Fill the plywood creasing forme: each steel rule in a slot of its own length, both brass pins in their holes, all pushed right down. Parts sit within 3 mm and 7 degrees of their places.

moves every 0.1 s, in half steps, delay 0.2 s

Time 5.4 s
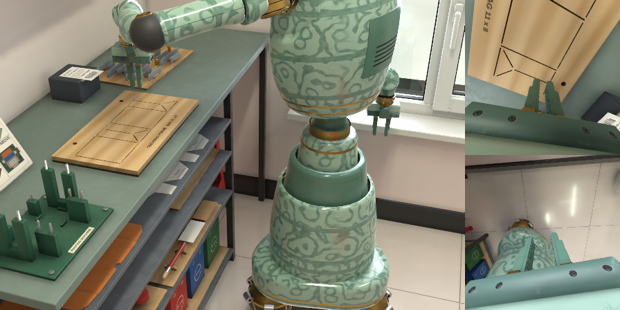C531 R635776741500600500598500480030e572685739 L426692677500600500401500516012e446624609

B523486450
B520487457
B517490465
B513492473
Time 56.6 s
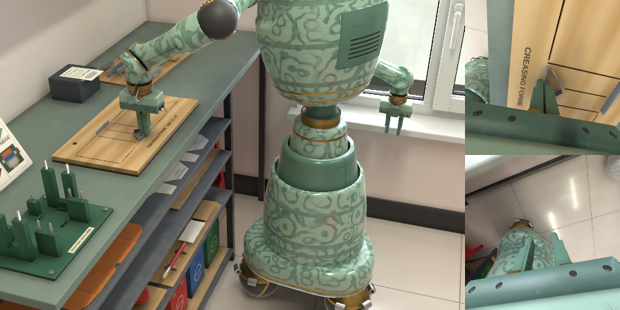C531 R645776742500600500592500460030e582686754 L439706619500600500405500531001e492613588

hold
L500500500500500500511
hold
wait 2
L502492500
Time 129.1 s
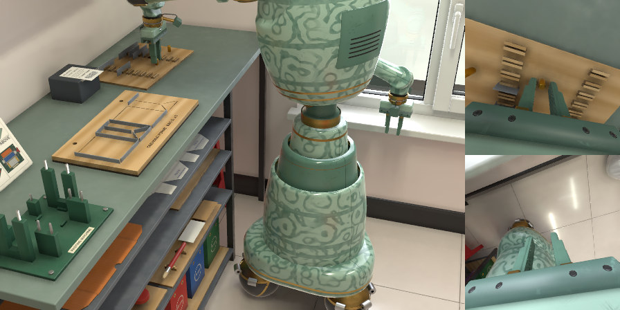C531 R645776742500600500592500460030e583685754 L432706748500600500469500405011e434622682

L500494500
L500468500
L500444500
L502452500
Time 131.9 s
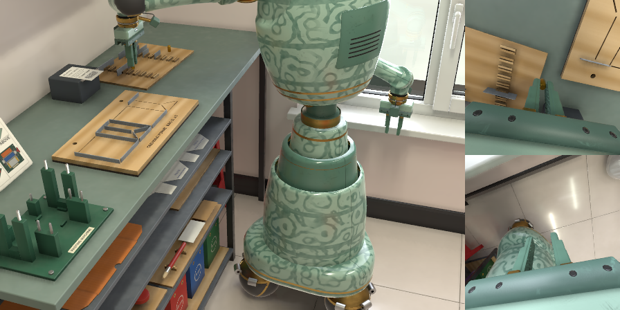C531 R645776742500600500592500460030e583685754 L418690699500600500469500405011e438615630

L470500397500500502500
L470500399e545502439
Re496504500 L468500397e545506443
L468500397e541508447
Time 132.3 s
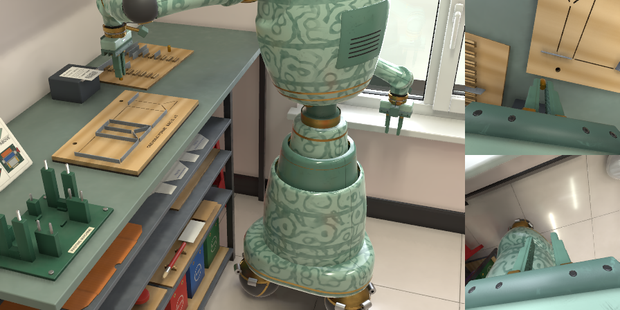C531 R645776742500600500592500460030e583685754 L412690677499600500469500405011e447614616

L470500397
L472502397
L470504397
L468506397e527508475
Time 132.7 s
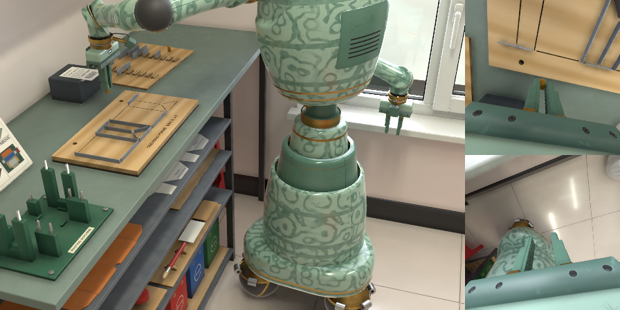C531 R644775742500600500592500461030e583685754 L406690658499600501469500405011e454615608

L468508397e526510479
L470510399e518512486
L470510399
L470516399
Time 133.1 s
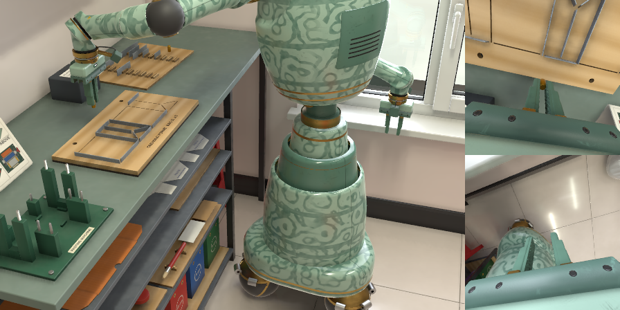C531 R645776742500600500592500460030e583685754 L399691634500600501469501405011e461617602

L472522405
L478528428498500502500
L485530454
L491520478
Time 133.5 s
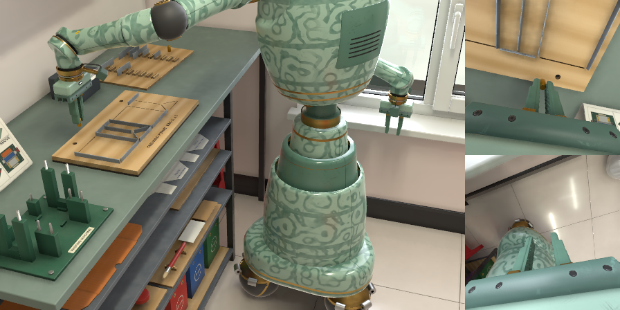C531 R645776742500600500592500460030e583685754 L394695613500600501469501405011e461618602

hold
hold
hold
hold
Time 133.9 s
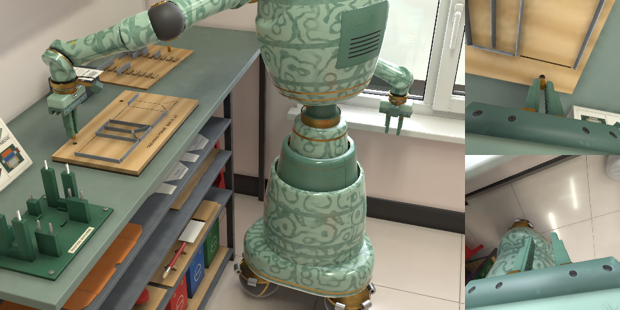C531 R645776742500600500592500460030e583685754 L392699609499600500469500405011e460619603

hold
L500504500
L500508500
L500510502
L502510500e504508500
L502512500
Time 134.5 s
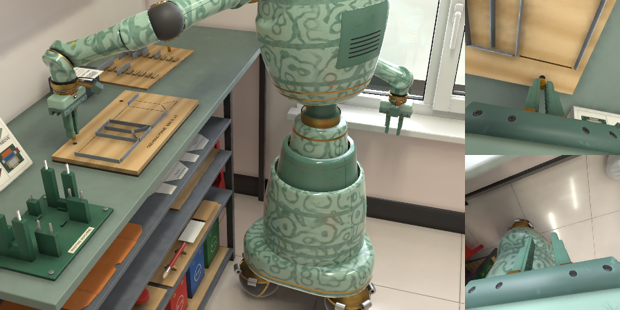C531 R644776742500600500592500460030e583685754 L392700609499600500469500405011e459619604

L500512500
L500510500
L500510500
L500510500
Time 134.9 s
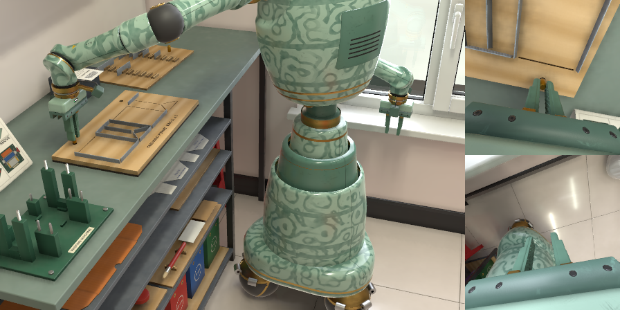C531 R644776742500600500592500460030e583685754 L392703609499600500469500405011e459620604

L500512500
L500510502
L502510502
L502506500
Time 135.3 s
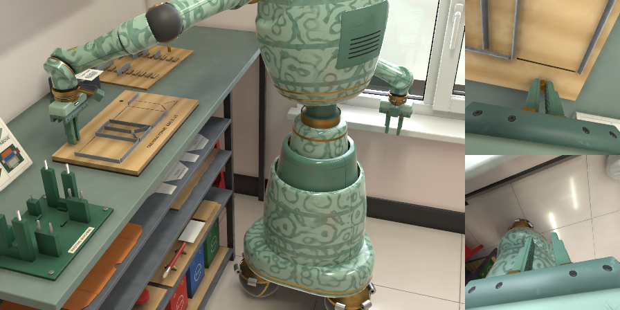C531 R644776742500600500592500460030e583685754 L392705609499600500469500405011e458621605

hold
hold
L500500500500500500500
hold
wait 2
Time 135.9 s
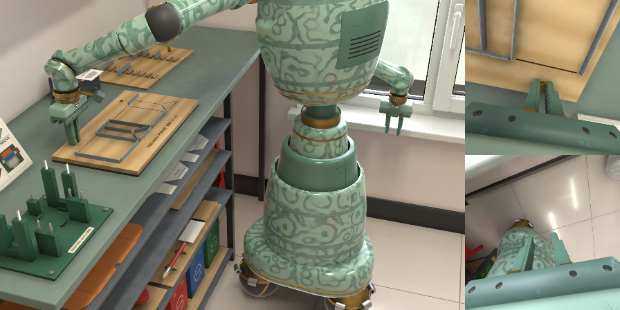C531 R645776742500600500592500460030e583685754 L392706609499600500469500405011e458621605

L500500500500500500513
hold
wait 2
L500496500
L502482500
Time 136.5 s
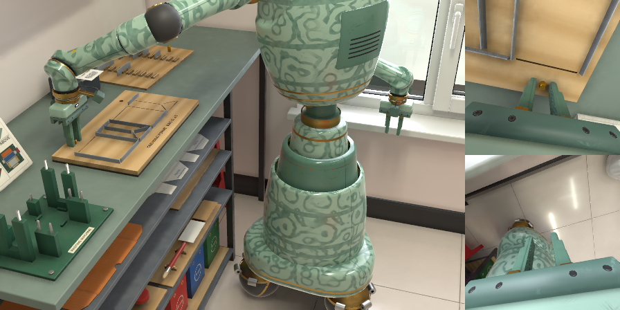C531 R645776742500600500592500460030e583685754 L392706609499600500469500405024e458621605

L502464502500502500488
L502438520500506500500
L501422542500514500500
L502426566500524500500
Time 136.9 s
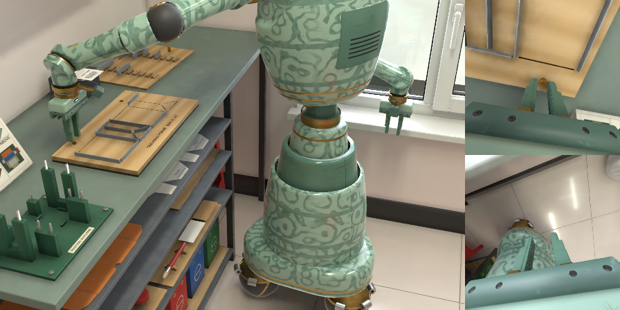C531 R644776742500600500592500460030e583685754 L392701610499600500468500405012e459620604

L500440586500530500500
L500456598500534498500e478498517
L498468602500536498500
L498476602500538500500
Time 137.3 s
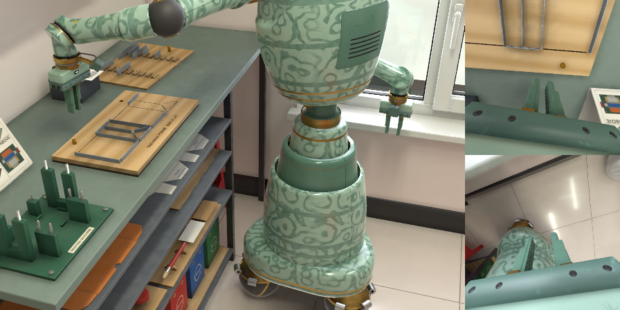C531 R645776742500600500592500460030e583685754 L392686627499600500449499414012e459616604

L500480602500538500500
L500484602500538500500
L500490602500536500500
L500494602500536500500
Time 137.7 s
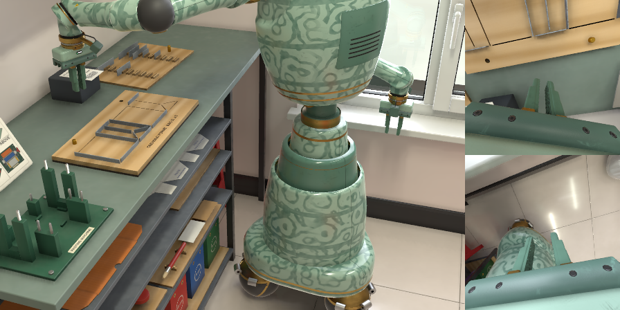C531 R645776742500600500592500460030e583685754 L391682649499600500428499431012e452615610

L498494600500536500500
L498496600500538500500
L500498600500538498500
L500500602500536500500
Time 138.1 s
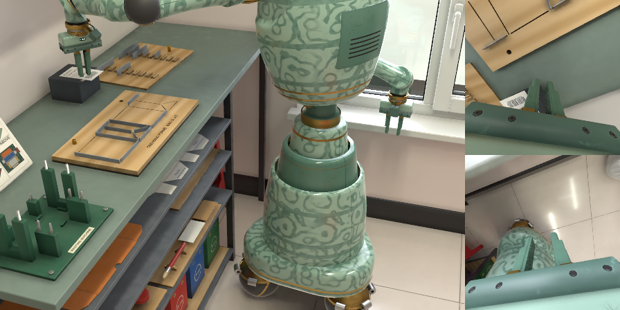C531 R645776742500600500592500460030e583685754 L391681670499600500412499452012e443614621

L498500602502536500500
L498500600502536500500e470492573
L500502600500536500500
L498504600500536502500
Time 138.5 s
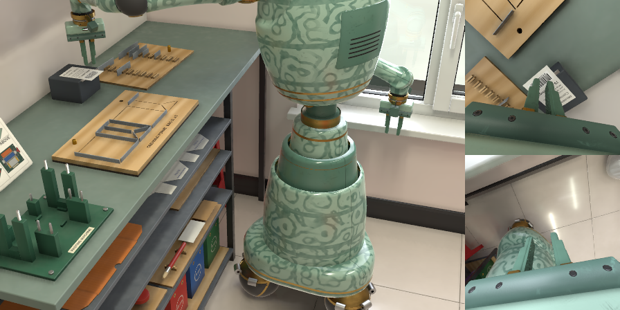C531 R645776742500600500592500460030e583685754 L390681691500600500403500478012e436613637

L500508600500536500500
L500512600500536500500
L500516602500538502500
L500524602502538502500
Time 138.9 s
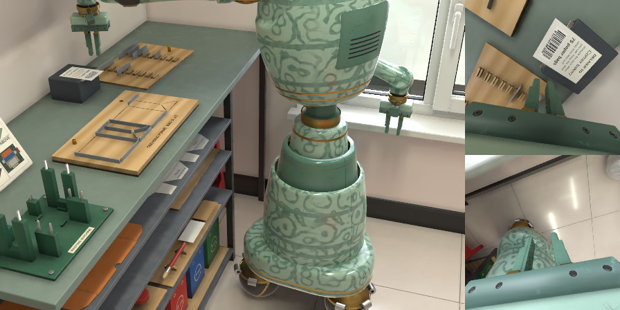C531 R644776742500600500592500460030e582685754 L390683712501600500400501504012e431613655

L500532598502536500500
L498546592500534500500
L498556582500530502500
L499558556500518502500
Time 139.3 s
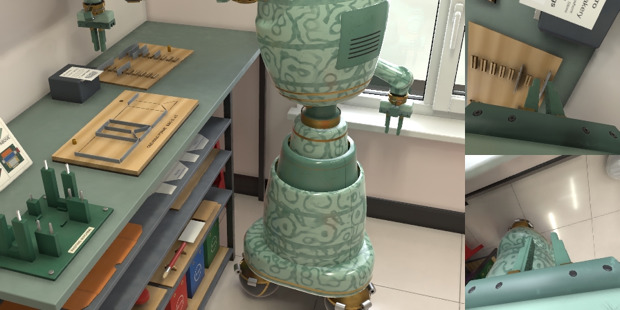C531 R644776742500600500592500460030e582685754 L389690733501600500405501530012e432619678

L499550526
L498530506
hold
hold
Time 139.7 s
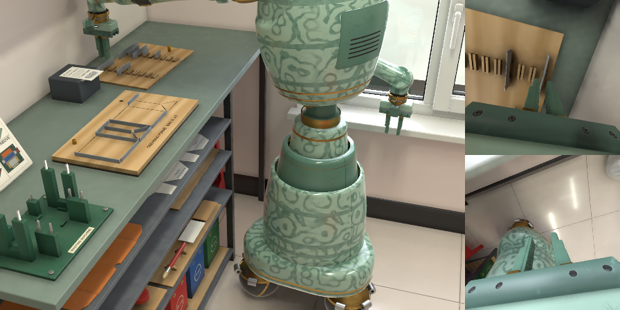C531 R644776742500600500592500460030e582685754 L389700741501600500407501538012e436626690

hold
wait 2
L498498500
hold
hold
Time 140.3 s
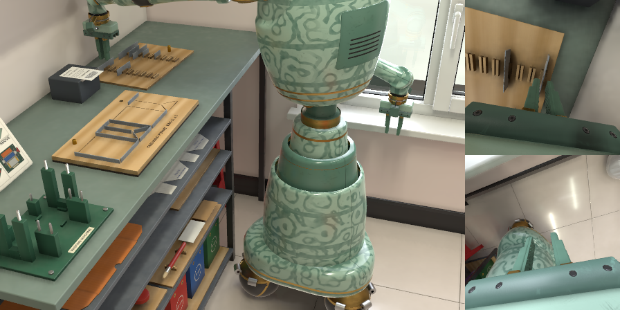C531 R644776742500600500592500460030e582685754 L389700741500600500407500538012e436626690

hold
L500508500
L500518502
L502526502
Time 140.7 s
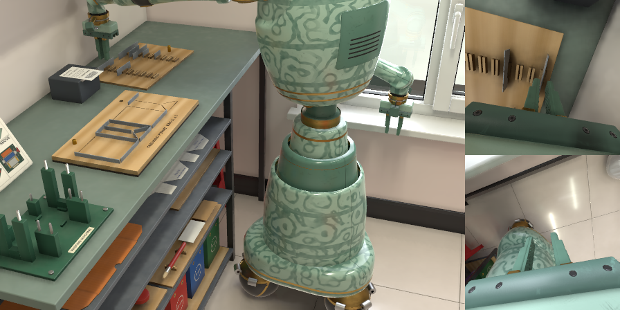C531 R645776742500600500592500460030e582685754 L388700741500600500407500538012e437626691

L502528502
L500518500
L500506500
hold
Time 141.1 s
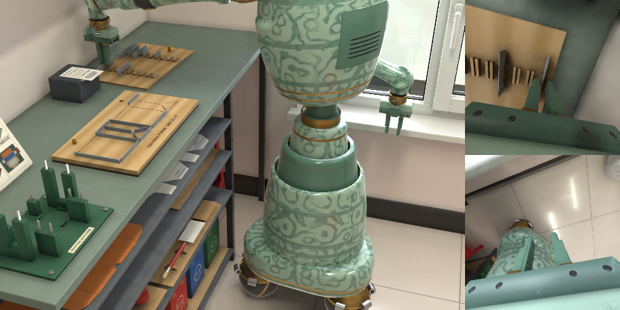C531 R644776742500600500592500460030e582685754 L389706741500600500407500538012e438629693

L500498498500500500488
hold
hold
hold
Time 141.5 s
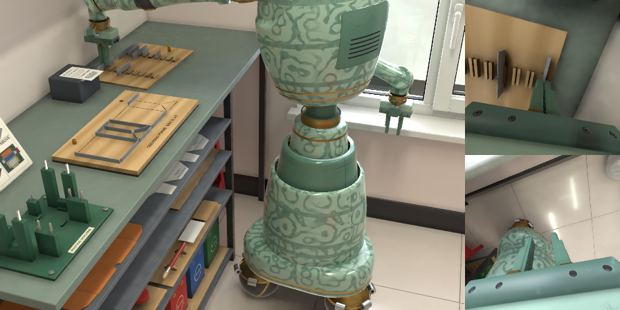C531 R645776742500600500592500460030e582685754 L389706741500600500407500538001e438630693

L500494500
L500466500e492474490
L500442500
L500452500
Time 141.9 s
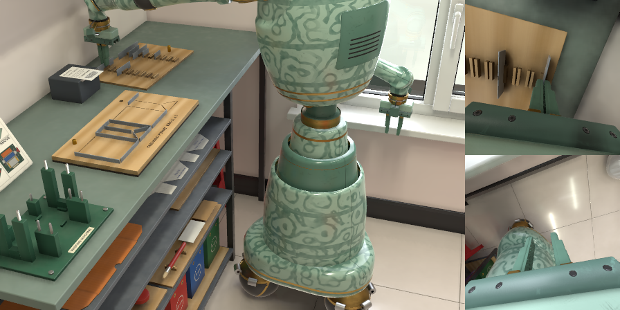C531 R644776742500600500592500461030e582685754 L389703741500600500407501538001e438628692

L502482498
hold
hold
L500470494
